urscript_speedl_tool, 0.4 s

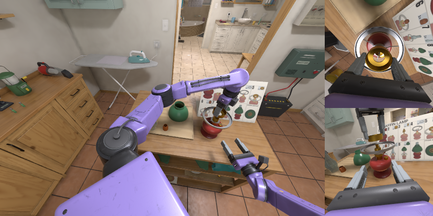R 356 549 279, -16 8 98, 99 0 16, 70. L 329 472 433, 0 100 0, 79 1 61, 70. Base. Head 57 46. Camera 689, 0 72 70, 100 0 0

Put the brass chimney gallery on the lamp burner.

speedl(in_tool([0.000, 0.000, 0.000, 0.00, 0.00, 0.00]), a=5) # right
rq_move(65) # right
speedl(in_tool([-0.002, 0.001, 0.001, 0.00, 0.00, 0.00]), a=5) # left
rq_move(91) # left
set_base([0.000, 0.000, 0.000])
set_head([0.00, 0.00])
